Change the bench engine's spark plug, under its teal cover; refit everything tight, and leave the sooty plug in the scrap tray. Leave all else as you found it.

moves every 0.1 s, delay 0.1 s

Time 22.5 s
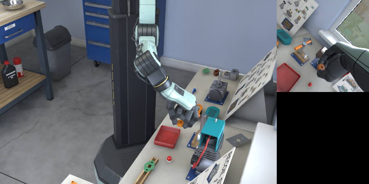C532 R537688487500600501595500469018t520536649i531574650m508573650r487552568e507640577

R496549501499513500500
R498551500499507500500
R499549500
R500540500
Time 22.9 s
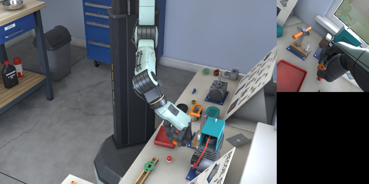C532 R535708487501600501590500457018t520536649i531574650m508573650r487552568e507642581

R501529500
R501519500
R500512500
R500506500t500513497i499493498m500495498
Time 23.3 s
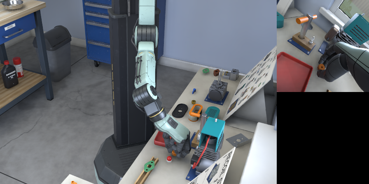C532 R535720487501600500590499457018t520536649i531574650m508573650r487552568e507641579

Rt500511497i499494498m500496498
hold
hold
Rt500505499i499497499m500497499
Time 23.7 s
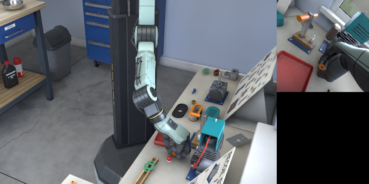C532 R535721487501600500590499457019t519536649i531574650m508574650r487552568e507641579

Rt501500500i500499500m500499500
Rt500499500i500501500m500501500
hold
Rt500499500i500501500m500501500
Ri500501500m500501500
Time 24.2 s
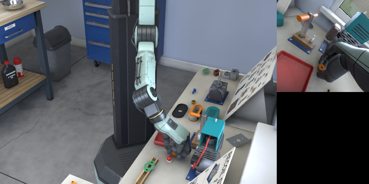C532 R535721487501600500590499457022t519534649i531575650m508575650r487552568e507641579

Rt500495500i500506500m500506500r500500501
Rt500495500i500507500m500508500r500498505
Rt500497500m500506500r500499506
Ri500502500r500499506
